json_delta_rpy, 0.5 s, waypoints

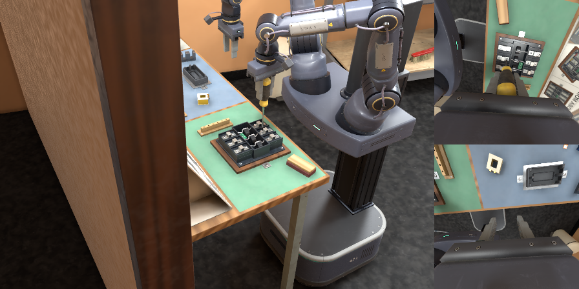R 339 -290 1028, 0 0 -100, 0 -100 0, 45. L 416 56 1068, -1 0 -100, 100 9 -1, 29. Base. Camera 1146 1092 1915, -36 -67 -64, -88 48 0

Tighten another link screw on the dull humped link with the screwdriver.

{"right": {"position": {"x": 0.2, "y": 0.1, "z": 0.0}}, "left": {"position": {"x": -0.2, "y": 0.2, "z": 0.7}, "rotation": {"roll": 0.1, "pitch": -0.4, "yaw": 5.2}, "grip": 0.00}}
